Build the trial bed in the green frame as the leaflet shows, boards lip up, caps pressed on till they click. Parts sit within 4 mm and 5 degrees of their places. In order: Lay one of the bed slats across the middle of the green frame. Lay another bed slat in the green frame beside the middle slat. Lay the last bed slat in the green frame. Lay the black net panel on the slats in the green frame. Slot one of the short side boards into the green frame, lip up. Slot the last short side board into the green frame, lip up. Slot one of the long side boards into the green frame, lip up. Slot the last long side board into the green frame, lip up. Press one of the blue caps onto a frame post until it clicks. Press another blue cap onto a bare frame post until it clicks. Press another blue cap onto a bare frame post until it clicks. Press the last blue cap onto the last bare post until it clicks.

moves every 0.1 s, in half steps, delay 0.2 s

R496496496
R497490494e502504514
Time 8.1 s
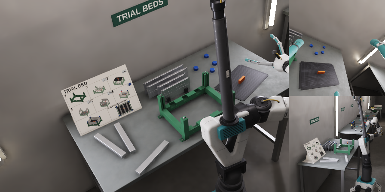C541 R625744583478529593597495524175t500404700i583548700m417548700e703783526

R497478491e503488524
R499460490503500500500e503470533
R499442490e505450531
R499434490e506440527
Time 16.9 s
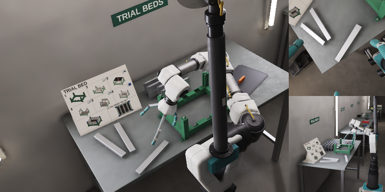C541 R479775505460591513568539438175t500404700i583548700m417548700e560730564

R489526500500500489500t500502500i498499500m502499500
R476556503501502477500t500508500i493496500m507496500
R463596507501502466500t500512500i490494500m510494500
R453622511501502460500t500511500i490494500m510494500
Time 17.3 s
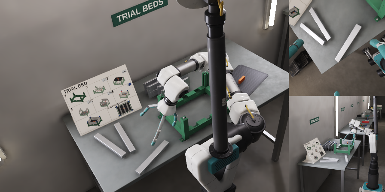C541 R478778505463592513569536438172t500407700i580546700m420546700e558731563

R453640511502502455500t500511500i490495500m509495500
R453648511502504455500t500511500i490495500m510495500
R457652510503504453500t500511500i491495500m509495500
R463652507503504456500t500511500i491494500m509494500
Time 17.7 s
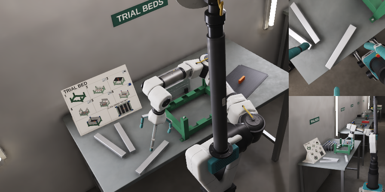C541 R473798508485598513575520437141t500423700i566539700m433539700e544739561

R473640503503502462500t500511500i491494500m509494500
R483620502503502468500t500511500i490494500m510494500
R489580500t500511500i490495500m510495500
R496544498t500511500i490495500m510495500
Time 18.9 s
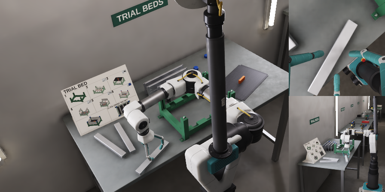C541 R469826509512598515576500435061t500462699i531518699m469518699e529752555

R496564496t500511501i491495501m509495501
R497548497t500501500i498499500m502499500
Rt500506498i492495498m508495498
Rt500510497i490494497m509493497
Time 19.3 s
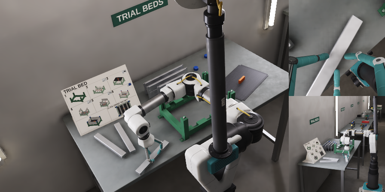C541 R469835509512598515576500435042t500471700i523513700m477514700e528757555

Rt500512498i489493498m510493498
Rt500513498i491491498m508493498
Rt500514497i493489497m507491497
Ri493488496m507490497
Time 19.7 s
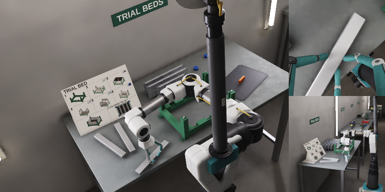C541 R469837509512598515576501435035t500471699i517513699m482513698e528758555

hold
R500496497i494487497m506490498
R500472497499498499500
R501440499499494499500
R507402504497486500500i495487497m505490497
R512376510499478501500t500512497i497489497m502491498e528416512
R523364522497472503500t500511498i499491499m500492499e546396517
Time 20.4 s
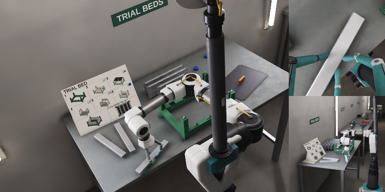C541 R469832509512598514577500436035t500471699i518512699m483513699e529755555

R533360535497468503500t500513498i497490498m501491499e564396522
R545368548497464503500t500514497i496489498m503490498e587396526
R557376562497462503500t500515496i496488497
R569392575499462501500e622424531
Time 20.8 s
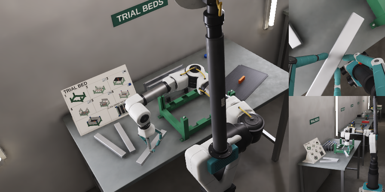C541 R472812513508599514586500448036t500470700i518512699m482512699e537739558

R579406585499462501500
R586422595499462501500m502490498
R590436600499462501500
R594450604499462501500
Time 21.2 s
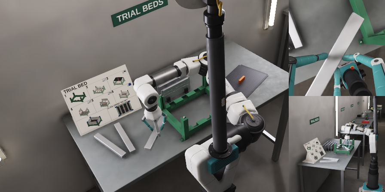C541 R482796525504599514594501466036t500470699i518511699m482512699e557730563

R595460605500464500500
R598470608501466501500
R596478610501466501500
R598486611501466501500
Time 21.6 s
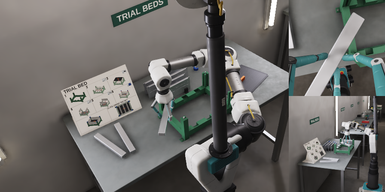C541 R496789541500599513599502486036t500470699i518511698m482511699e579731566

R598494611501466501500e643532487
R599502610503464500500
R599512610504462502500
R597526607504460502500
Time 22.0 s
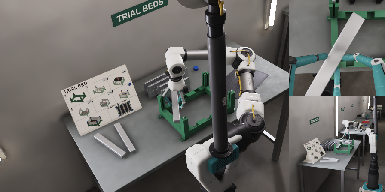C541 R511787558496599513600504503036t500470699i518511698m482511699e601736565

R592544602504460502500
R584566594504458502500
R575586583506458503500
R560606567506460503500
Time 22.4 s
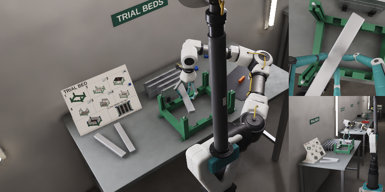C541 R526791575492599513597505524036t500470699i518511698m482511699e619744560

R548620551506462503500
R531618531504468502500
R518604516504474502500
R508570506
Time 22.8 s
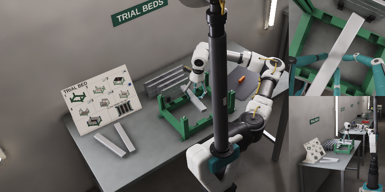C541 R535808585488598513590505544036t500470699i518511698m482511699e630752555

R503538500
hold
hold
hold
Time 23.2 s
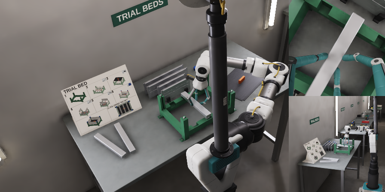C541 R537819587486598513585505552036t500470699i518511698m482511699e632755554

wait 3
R497496497
hold
hold
R500494500506500503500
R504494502511500506500
R504504502511500506500
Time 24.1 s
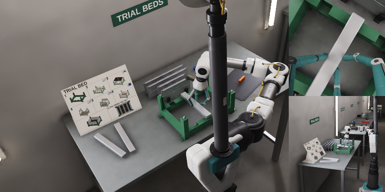C541 R536819587486598513585505552036t500470699i518511698m482511699e632755554

R506516497
R506520492
R508516485
R506514486496500498500
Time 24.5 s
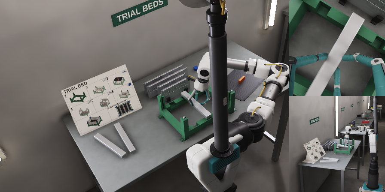C541 R537821588483597518585505552036t500470699i518511698m482511699e635756552

R502516493490500495500
R497526500488500492500
R494532503
R496524501493500496500
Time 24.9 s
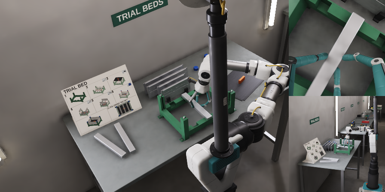C541 R538823587484597516585506552036t500469699i518511698m482511699e634757552

hold
Rt500516497i497490499
hold
hold
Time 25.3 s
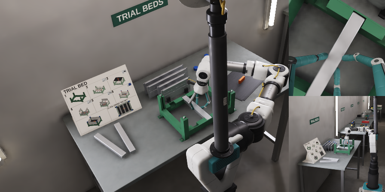C541 R538827587486598512586506551036t500469699i517511698m481511699e633757553

Rt500508498i499495499m501495499
R499500499t500500499i500500499m500500501
Rt500499500i501500500m499500500
R499494499t500499500i502501500m498501500
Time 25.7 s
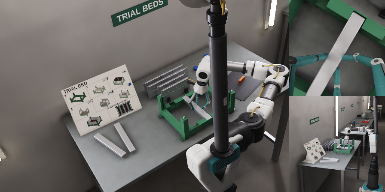C541 R538827587486598512586506552036t500469700i517511698m482511699e632758553

R499468499t500499500i503501500m497501499
R499436496501498501500t500498500i503501500m497501500
R495398494505498506500t500492500i511506501m489506500
R490372490511496512500t500487500i516508501m485508501
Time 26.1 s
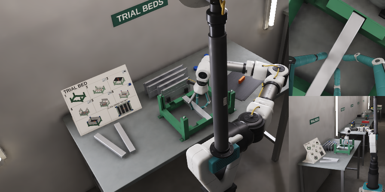C541 R537824587486598512585506552042t500466699i520513698m479513699e632757554

R479358484515494516500t500486500i518509501m483509501
R463356477519494518500t500492500e504464496
R433370466519492518500t500499500e484462509
R407394458519492518500
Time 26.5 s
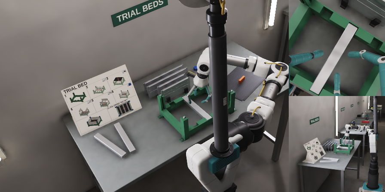C541 R535807587480597517584508554077t500452700i537521699m463522700e634752553

R382428449516490515500
R368462443514492512500
R358492441511492509500
R354514439508492506500e385486547
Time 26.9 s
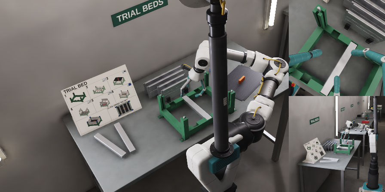C541 R521791582471592525581509558080t500453700i540523699m460523700e624747558

R354528439
R354534439504494502500
R355538441504494502500
R355538441504494499500
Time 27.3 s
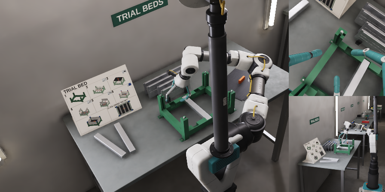C541 R499793574468591528578509561080t500453700i540523699m460523700e605745565

R355540441503494497500
R355538441503494494500
R354540442502494493500
R354540442502494493500
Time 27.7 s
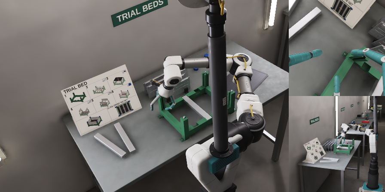C541 R477799566468590528577507564080t500453700i540523699m460523700e581745569

R354538442500494492500
R354538442500494489500
R354538442499494487500
R352540441499496484500
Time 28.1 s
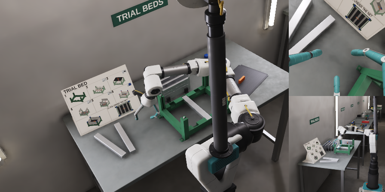C541 R454806558472592527575503566080t500453700i540523699m460523700e555746566

R354542442498496483500
R354544442498496483500
R355548444496496481500
R359552445496496481500
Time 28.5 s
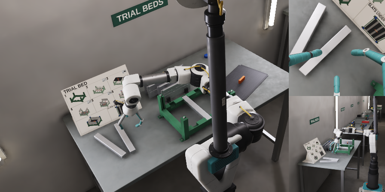C541 R432812549480595526573498568080t500453700i540523699m460523700e529748554

R379558455496496481500
R404560464496496484500
R440546477498498489500
hold
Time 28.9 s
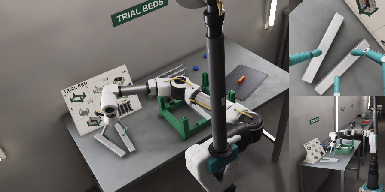C541 R412821542490597522571492569080t500453700i540523699m460523700e506752535

hold
hold
hold
hold
